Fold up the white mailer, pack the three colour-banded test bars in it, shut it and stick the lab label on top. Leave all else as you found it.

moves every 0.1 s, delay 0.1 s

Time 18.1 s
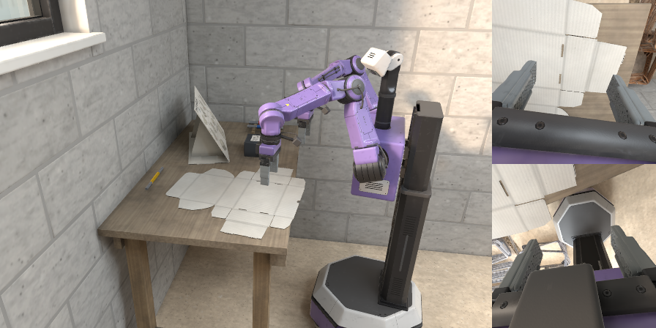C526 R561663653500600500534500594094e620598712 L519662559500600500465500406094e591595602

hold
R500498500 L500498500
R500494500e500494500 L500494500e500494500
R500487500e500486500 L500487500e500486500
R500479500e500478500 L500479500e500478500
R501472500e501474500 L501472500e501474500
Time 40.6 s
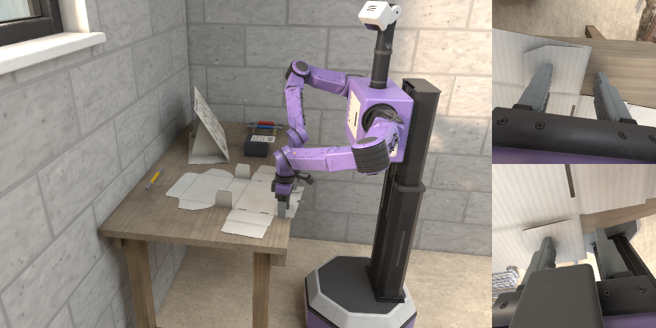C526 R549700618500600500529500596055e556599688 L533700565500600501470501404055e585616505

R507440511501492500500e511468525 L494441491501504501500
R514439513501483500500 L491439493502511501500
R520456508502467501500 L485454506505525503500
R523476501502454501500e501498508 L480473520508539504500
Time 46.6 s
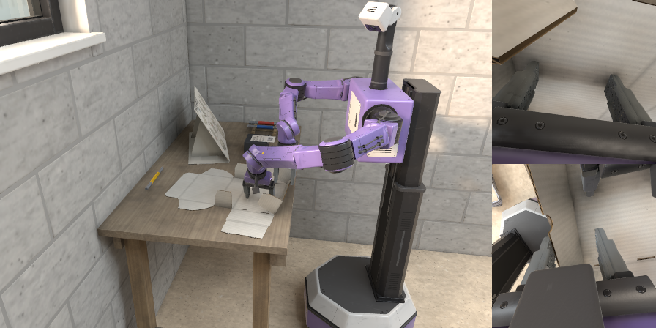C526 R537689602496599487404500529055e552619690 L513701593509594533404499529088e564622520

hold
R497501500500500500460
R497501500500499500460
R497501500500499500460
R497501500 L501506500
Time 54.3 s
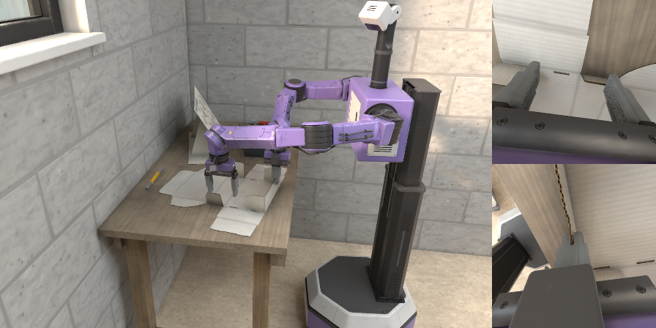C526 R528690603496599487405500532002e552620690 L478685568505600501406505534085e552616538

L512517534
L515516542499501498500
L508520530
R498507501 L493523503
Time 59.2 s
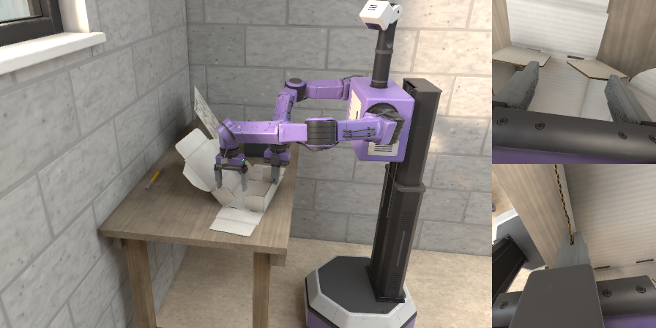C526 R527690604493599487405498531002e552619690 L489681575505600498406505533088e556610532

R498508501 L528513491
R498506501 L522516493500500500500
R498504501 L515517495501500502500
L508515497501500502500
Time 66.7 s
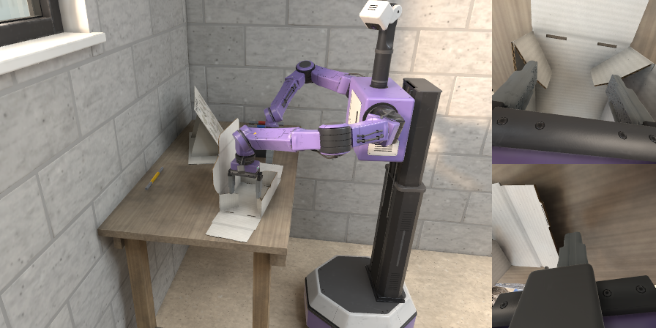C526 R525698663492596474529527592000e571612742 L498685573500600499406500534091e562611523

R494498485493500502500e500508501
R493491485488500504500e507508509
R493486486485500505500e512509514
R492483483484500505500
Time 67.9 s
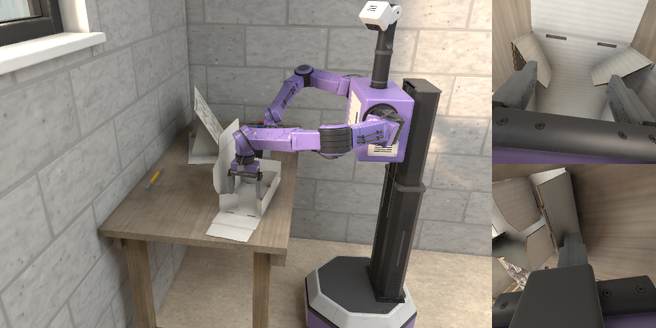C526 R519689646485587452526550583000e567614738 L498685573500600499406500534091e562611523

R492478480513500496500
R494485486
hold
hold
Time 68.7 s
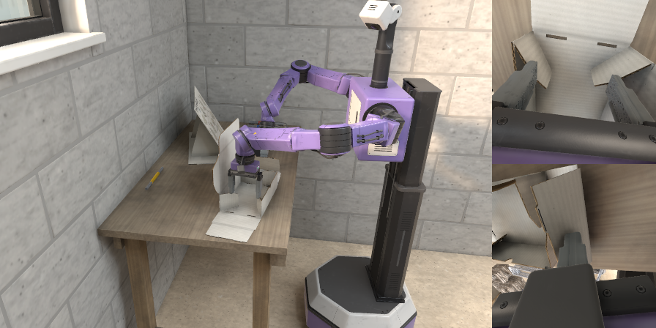C526 R518682640489593464528538588000e562607729 L498685573500600499406500534092e562611523

R489498477505502503540
R484499466504503505519
R481503459504503507500e485495458
R481506460504504509500e486497456
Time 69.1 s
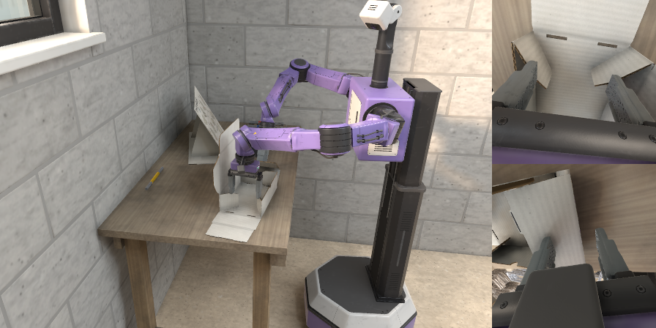C526 R514681632484594469529534589055e558604718 L498685573500600499406500534092e562611523

R482510466508504511500e489495454
R483512473512505512500
R485517483519504513500
R487521492524504513500
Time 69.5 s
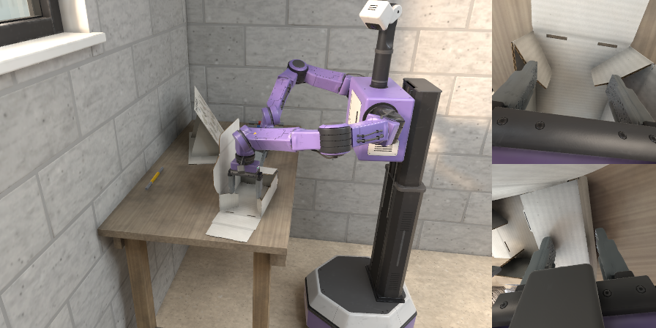C526 R509684621472594480529529591056e555602701 L498685573500600499406500534092e562611523

R489524501528503514500e502495439
R491523507529503515500e505499441
R493523515529501516500e507502447
R495521520528500516500e506508457
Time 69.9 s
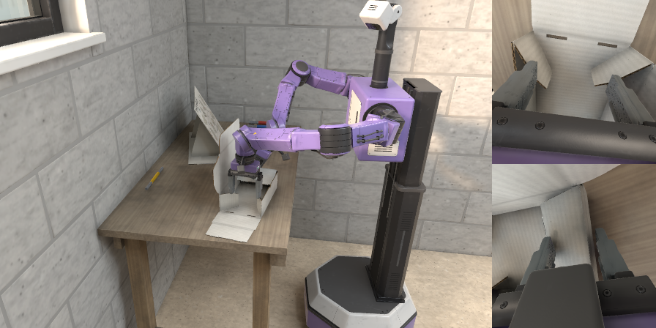C526 R506691621457590510530504595056e556601682 L498685573500600499406500534091e562611523

R497515517520499512500e504508474
hold
R498504504504500502500
hold
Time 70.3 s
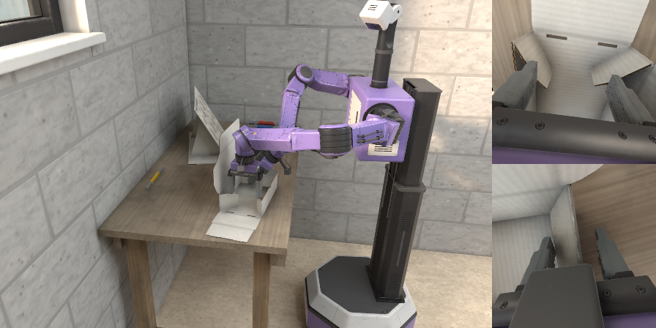C526 R506695626445579527530488595056e557602675 L498685573500600500406500534091e562611523

hold
hold
hold
R498503502501500499460
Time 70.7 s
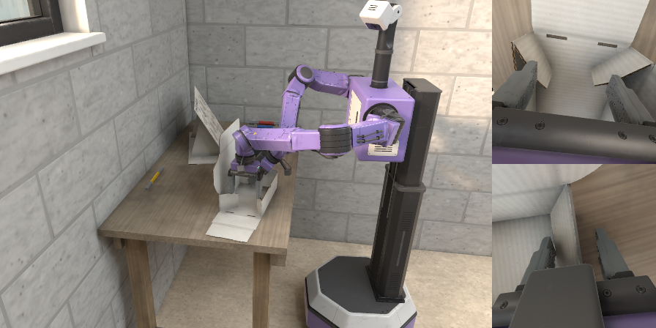C526 R506695626445579528530488595056e557602675 L498685573500600500406500534091e562611523

R498503502501500499460
R498503503501500499460
R499502500501500499490
R499503499503501499492
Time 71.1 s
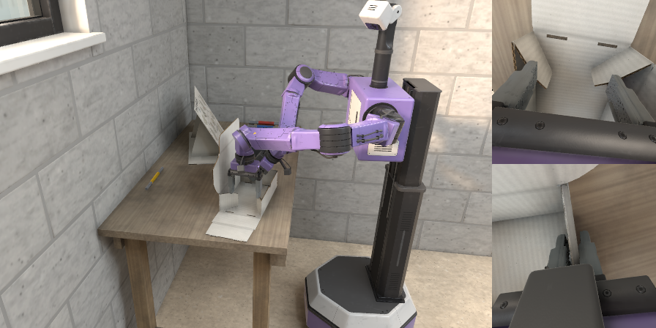C526 R506695627445579525529490595015e557602676 L498685573500600499406500533092e562611523

R499502499503501498492
R499502498503501499492
hold
hold
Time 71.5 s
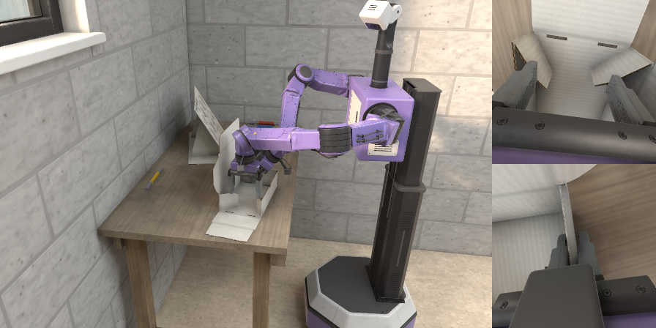C526 R506695627445579525529491595014e557602677 L498685573500600499406500533092e562611523

hold
R499502498
hold
hold
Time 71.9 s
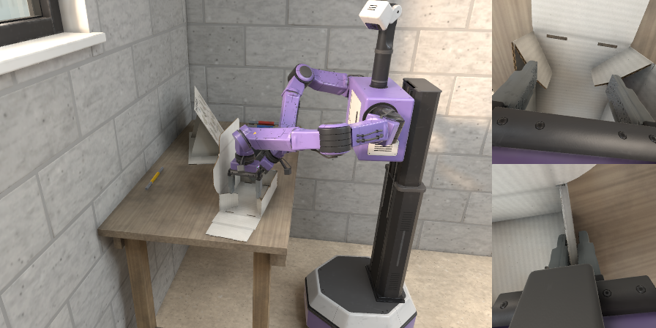C526 R506695627445579525529491595014e557602677 L498685573500600499406500533092e562611523

R499504498502501499508
R499505497500501500500
R498507497496501501500
R498510497494501501500
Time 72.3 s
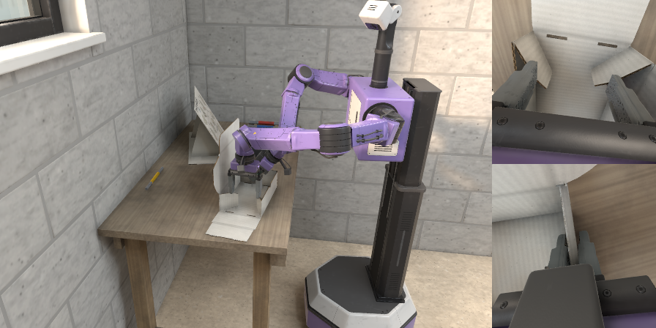C526 R506696627444579524529492595015e557602677 L498685573500600499406500533092e562611523

R498512497495501501500
R499515497496500500500
R499516498
R499517498
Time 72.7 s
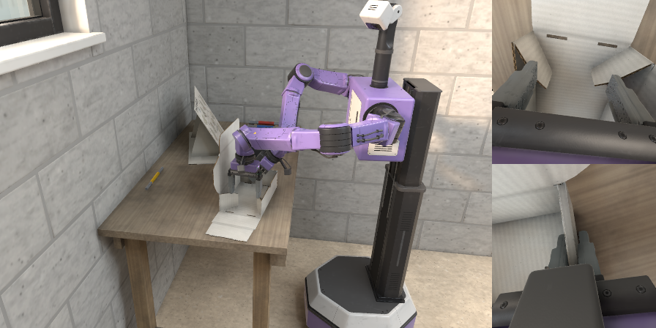C526 R505697626443580519530499595014e556602678 L498685573500600499406500533092e562611523

hold
R498515499
hold
hold
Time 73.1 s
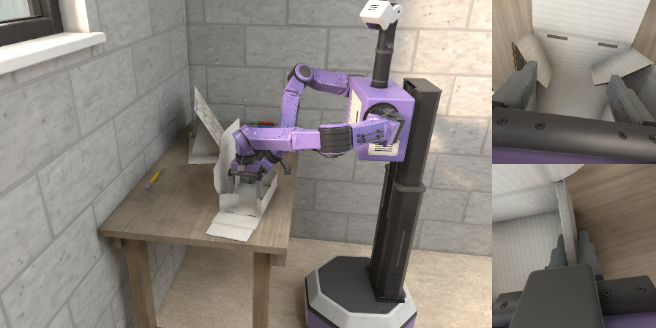C526 R506698626445581518530499595014e556602679 L498685573500600499406501533092e562611523

hold
hold
R498513499502499502510
R498513499502499502503
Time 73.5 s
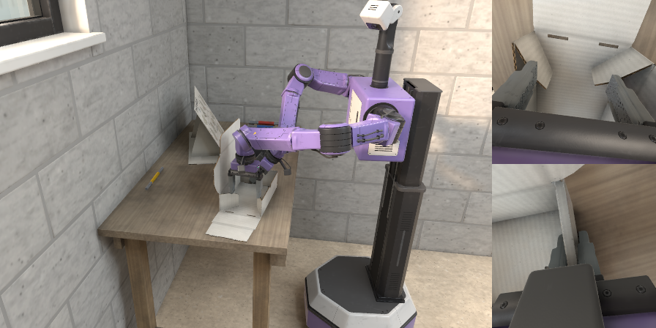C526 R506698626445581519531499595015e556603678 L499685573501600499406501533092e562611523

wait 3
R498512499
hold
hold
L498497498500499500500
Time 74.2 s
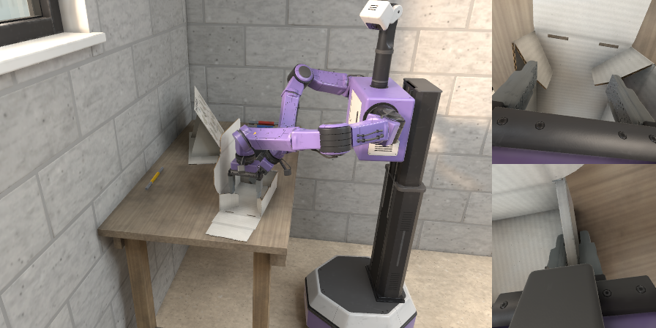C526 R506698626445582518530499595017e556603679 L499685573501600499406501533092e562611523

L496485494500495500500
R498511500e499508497 L491479482500481500500
R498509500e499508496 L486480468500466500500
R498508500e500505495 L482488457500454500500
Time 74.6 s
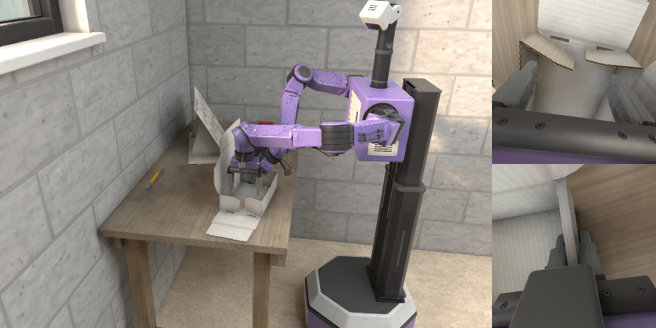C526 R506698626445582518529499596017e556603680 L497680568501600499401501516092e564609522

R498507500 L481495452500449500500
L480498451500447500500
L480499451499446500500e504499497
R498508500 L480499450499446500500
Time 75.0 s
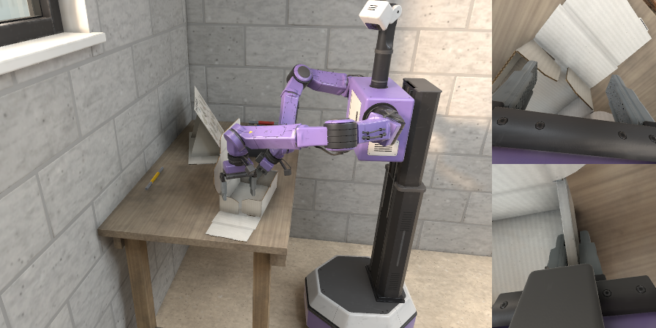C526 R506698626445581518529499596017e556603679 L491678552501600500410501457092e566607520

L480501450499446500500
L480505448499447500500
R498508500501501502500 L480512447499451500500
L481527450499463500500
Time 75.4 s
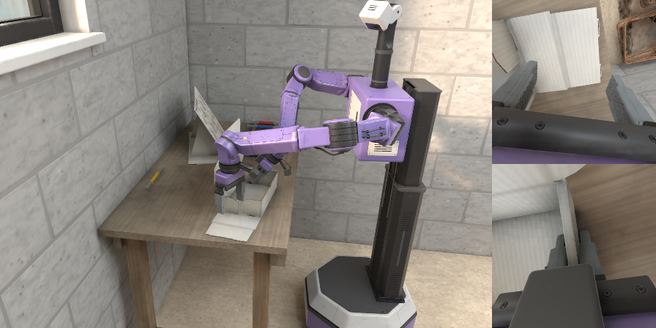C526 R506698626444581518529499596017e556603679 L485679535501600500451500413092e565607522

L484539456500477500500
L490535471
L494521485e497514502
L497508496499500501500
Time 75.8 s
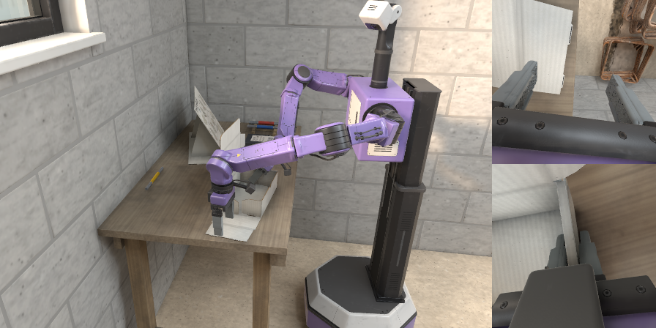C526 R506698626444581518529499596017e556603679 L481689524501600500470501405092e561613524

hold
hold
hold
L498502499500500500460
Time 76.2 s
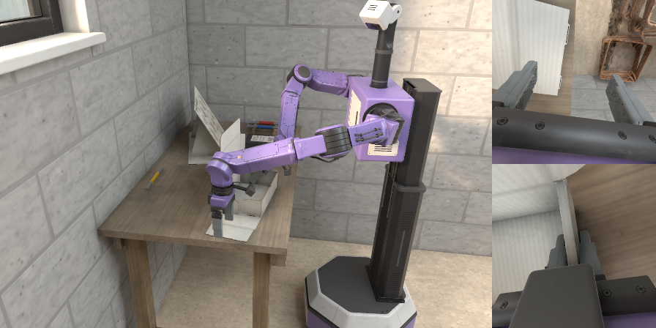C526 R506698626444581518529499596017e556603679 L481689524500600499470500405092e561613524

L498502499500500500460
L498502499500500500460
L499502500500500500460
L499502500500500499460
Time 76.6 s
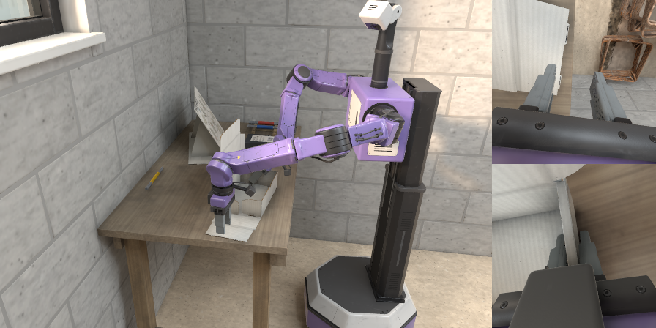C526 R506698626444581518529499596017e556603679 L481689524500600499470499405016e561613524

L499502500500500499483
hold
hold
L497506500499500500500
L496514501498501501500
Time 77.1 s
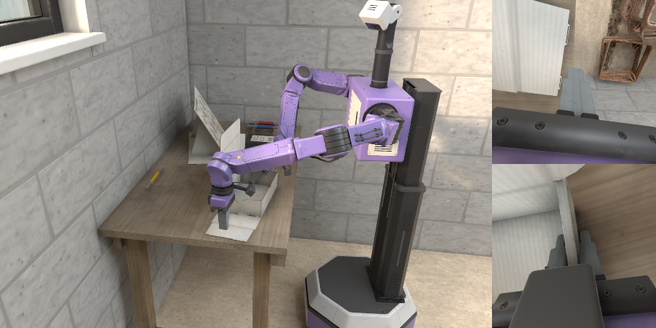C526 R506698626444581518530499596017e556603679 L481689524501600499470500405000e561613524

L496522501497501502500
L497525501
L497524500
L498523500
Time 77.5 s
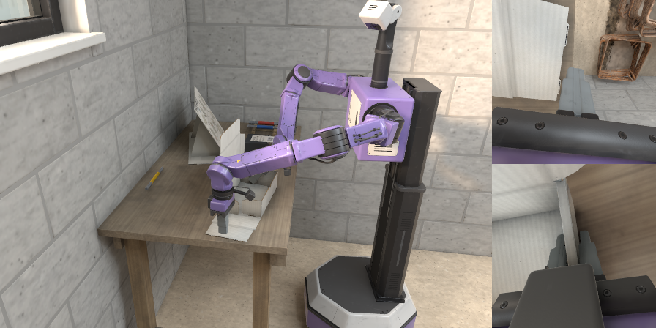C526 R506698626444581518530499596017e556603679 L480695524499600497469496405000e560616525

L499522500
L499520501
L500516503
L501510507
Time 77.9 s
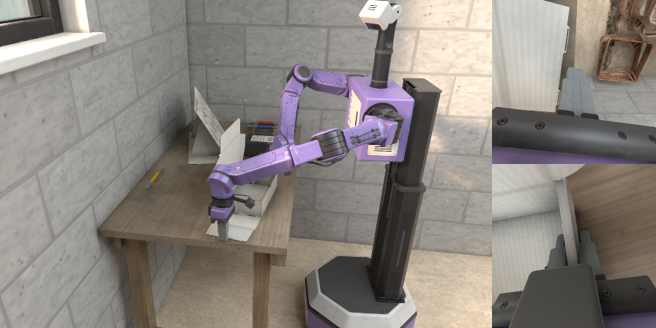C526 R506698626444581518530499596017e556603679 L480702525499600496469496405000e559618526

L501503508501500499500
L501498507503500498500
L500493505507500497500
L499488503513500496500
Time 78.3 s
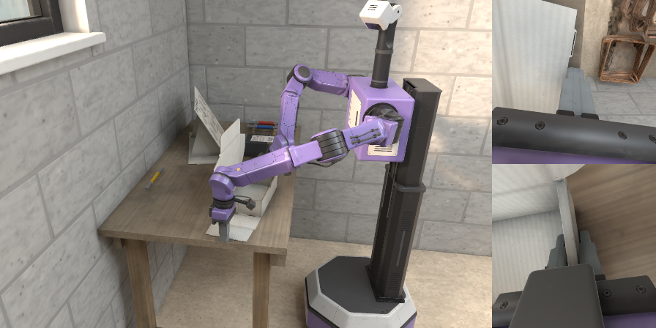C526 R506698626444581518530499596017e556603679 L481702526500600498469498405000e559618526

L499485505516500495500
L500484507517500495500
L498488503514500498500
L495495495509499503500
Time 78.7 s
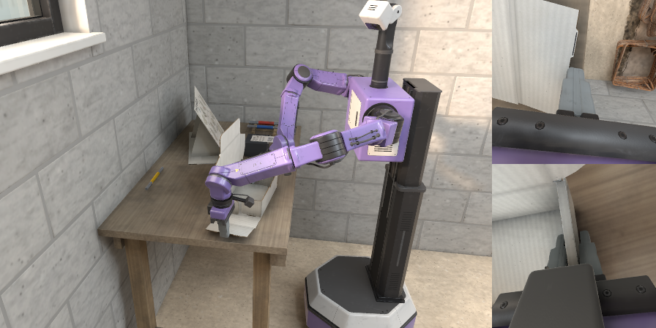C526 R506698626444581518529499596017e556603679 L481697527505599514470515406000e558620527

L493507489504499508500
L493519489501498510500
L497522496501498508500
L500517505503499505500e510507489
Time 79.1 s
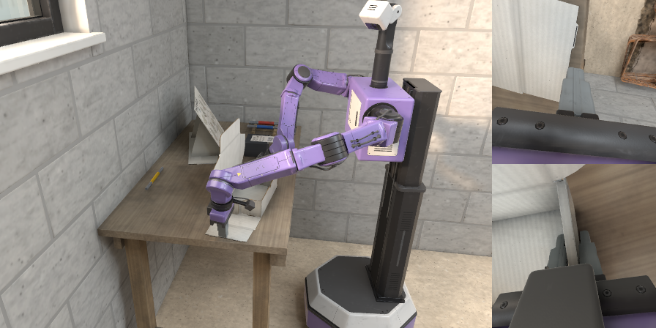C526 R506698626444581518530499596017e556603679 L480699525497598520470518406000e561621524

L501506510507499503500
L501497510512499501500
L500489509516498501500
L501485509519498500500
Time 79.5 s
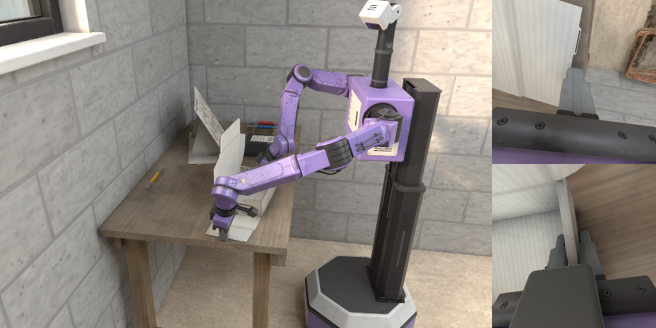C526 R506698626444581518530499596017e556603679 L481701528493596528470525408000e563623521

L501482512519498500500
L502480515518498500500
L504481518515498499500
L505483521512499499500
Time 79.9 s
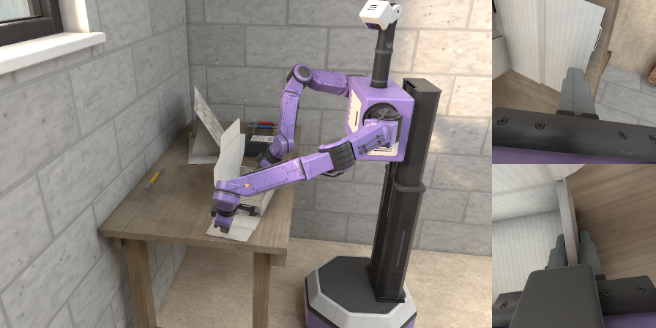C526 R506698626444581518530499596017e556603679 L482694532492588547472544414000e566623519

L506489523
L506496524504500499500
L506498523500500499500
L506494521497500499500
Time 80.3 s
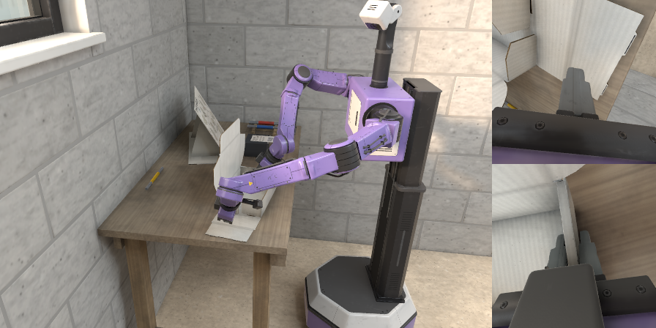C526 R506698626444581518530499596017e556603679 L484690540492584554473551418000e569621516

L505486521492501500500
L506478522487501501500
L505479519487501501500
L502486511491501501500
